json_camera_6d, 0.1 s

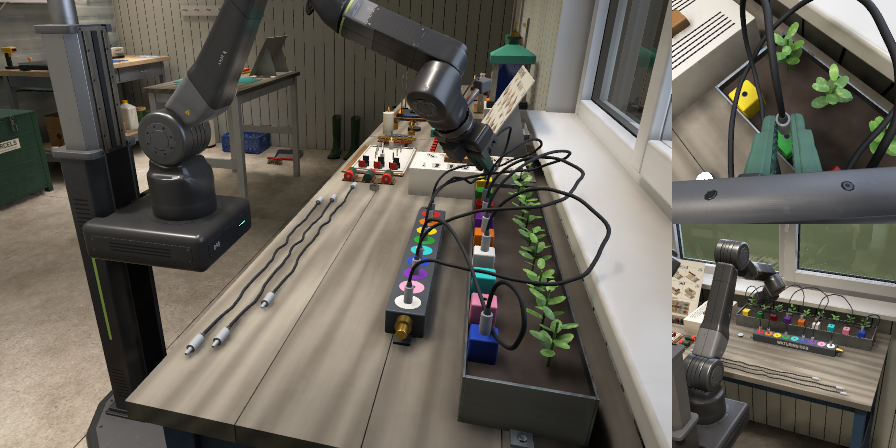R 301 -119 1005, 59 49 64, 56 32 -76, 11. Base. Camera 1278, -1 -92 -39
{"arm": {"position": [0.301, -0.119, 1.005], "rotation": [0.580, -0.810, 0.085, 0.562, 0.321, -0.763], "gripper": 0.011}, "base": [0.000, 0.000, 0.000]}

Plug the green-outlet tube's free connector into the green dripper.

{"arm": {"position": [0.300, -0.110, 1.010], "rotation": [0.580, -0.810, 0.086, 0.561, 0.321, -0.763], "gripper": 0.000}, "base": [0.000, 0.000, 0.000]}
